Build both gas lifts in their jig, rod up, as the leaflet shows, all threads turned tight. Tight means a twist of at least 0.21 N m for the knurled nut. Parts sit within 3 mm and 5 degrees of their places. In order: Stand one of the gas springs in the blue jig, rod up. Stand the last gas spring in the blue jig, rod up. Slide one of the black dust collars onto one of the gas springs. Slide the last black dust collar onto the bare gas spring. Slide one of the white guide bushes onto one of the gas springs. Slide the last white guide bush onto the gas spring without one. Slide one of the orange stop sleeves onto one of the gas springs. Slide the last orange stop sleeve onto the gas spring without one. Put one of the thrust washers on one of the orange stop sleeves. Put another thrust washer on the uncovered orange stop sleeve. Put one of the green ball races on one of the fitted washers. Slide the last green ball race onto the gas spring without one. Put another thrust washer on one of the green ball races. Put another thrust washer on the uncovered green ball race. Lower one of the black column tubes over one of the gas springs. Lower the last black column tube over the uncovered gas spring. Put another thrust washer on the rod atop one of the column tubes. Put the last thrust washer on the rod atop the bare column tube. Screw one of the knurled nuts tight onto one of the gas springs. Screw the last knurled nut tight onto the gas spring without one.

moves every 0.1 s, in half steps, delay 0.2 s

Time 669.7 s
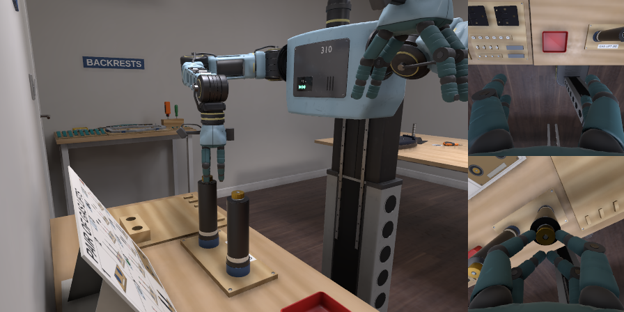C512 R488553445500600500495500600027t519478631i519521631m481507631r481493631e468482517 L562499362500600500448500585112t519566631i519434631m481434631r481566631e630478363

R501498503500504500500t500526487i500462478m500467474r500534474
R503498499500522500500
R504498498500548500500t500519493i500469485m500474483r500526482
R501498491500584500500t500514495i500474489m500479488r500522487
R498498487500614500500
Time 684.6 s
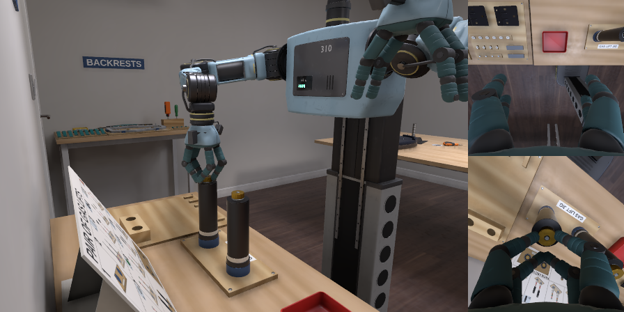C512 R481553441500600500588500453019t517484629i519519630m481501628r481492628e469487517 L562499362500600500448500585112t519566631i519434631m481434631r481566631e631478363

Rt502529484i499454464
hold
hold
Rt501516493i499473486m500478485r500523486
Rt499500500i500501500m500499500r500499500
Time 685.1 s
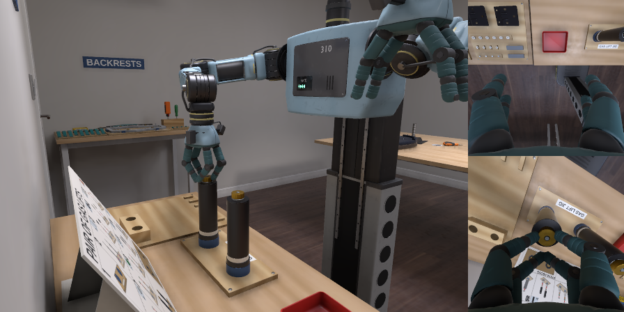C512 R481553441500600500584500446019t517484629i519519630m481501628r481492628e469487517 L562499362500600500448500585112t519566631i519434631m481434631r481566631e631478363

Rt500498500i500502500m500502500r500498500
Rt500496500i500504500m500504500r500496500
Rt501490500i500510500m500517500r500487500
R501500503500502500500t501476501i500522500m500531502r500475502
Rt501482501i500515500m500529502r500477502
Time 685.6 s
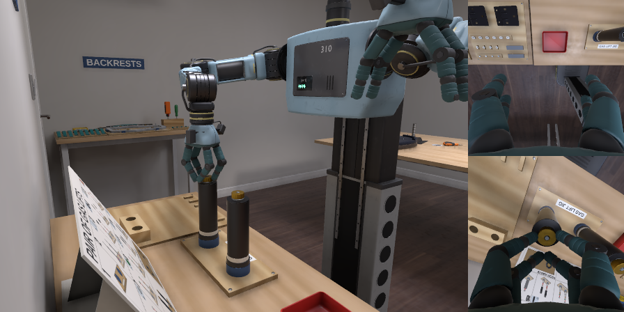C512 R481552442500600500584500446025t517481630i519522630m481504629r481489629e469487517 L562499362500600500448500585112t519566631i519434631m481434631r481566631e631478363

Rt501491501i500508500m500520501r500484501
Rm500510500r500492500
Rm500505500r500496500
R501486505
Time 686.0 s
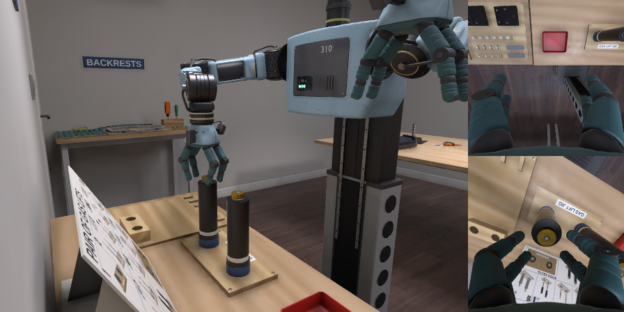C512 R481553442500600500584500445061t518461631i519538631m481533631r481466631e469487517 L562499362500600500448500585112t519566631i519434631m481434631r481566631e630478363

R501462505
R502438520r500499500
R501420545
R502418575
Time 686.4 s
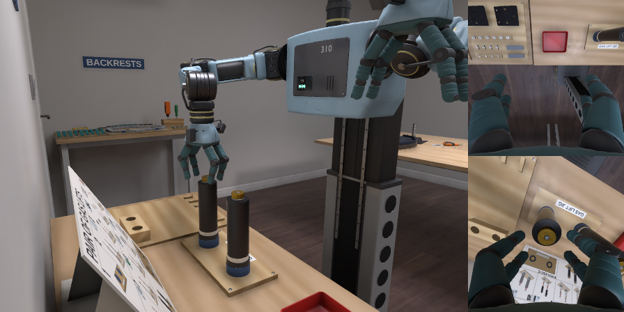C512 R481551442500600500584500445060t518462631i519538631m481537631r481463631e469486517 L562499362500600500448500585112t519566631i519434631m481434631r481566631e631478363

R500424602
R502432619e506466612
R504438628
R503446620
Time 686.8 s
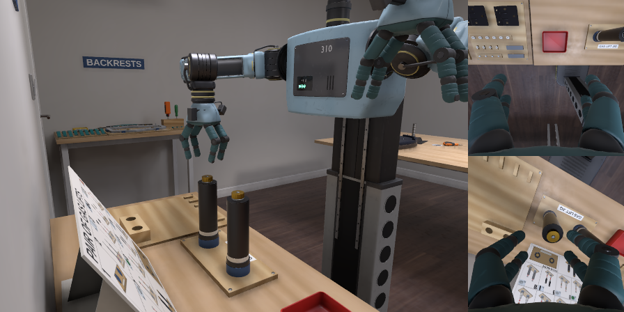C512 R481538451500600499583500445060t518462631i519538631m481537631r481462631e468481527 L562499362500600500448500585112t519566631i519434631m481434631r481566631e631478363

R503456602
R503468574
R502482543
hold
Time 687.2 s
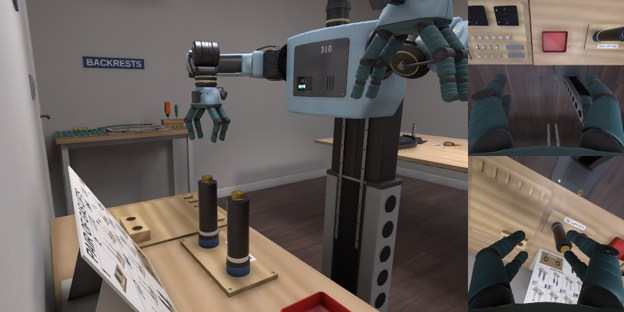C512 R481529469499600499583500445060t518462631i519538631m481537631r481462631e471477546 L562499363500600500448500585112t519566631i519434631m481434631r481566631e630478363

hold
hold
hold
hold
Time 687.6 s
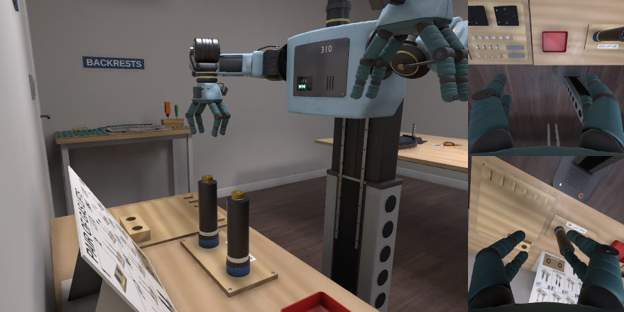C512 R482527474500600499584500445060t518462631i519538631m481537631r481462631e473477551 L562499363500600500448500585112t519566631i519434631m481434631r481566631e630478363

hold
R501500503
hold
hold
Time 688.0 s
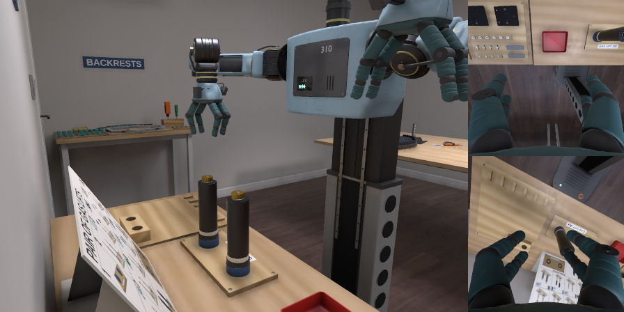C512 R482527474500600500584500445060t518462631i519538631m481537631r481462631e473476550 L562499363500600500448500585112t519566631i519434631m481434631r481566631e630478363

R501500503
hold
hold
hold
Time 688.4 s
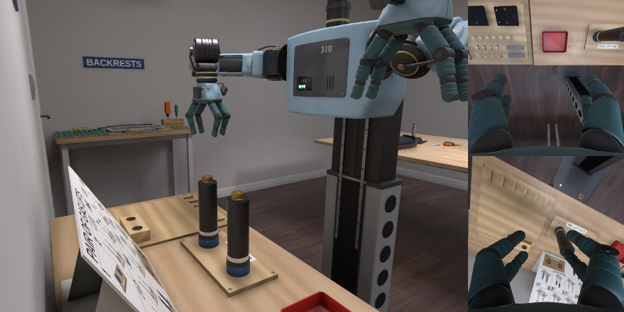C512 R481527474500600500584500445060t518462631i519538631m481537631r481462631e473477550 L562499363500600500448500585112t519566631i519434631m481434631r481566631e630478363

done
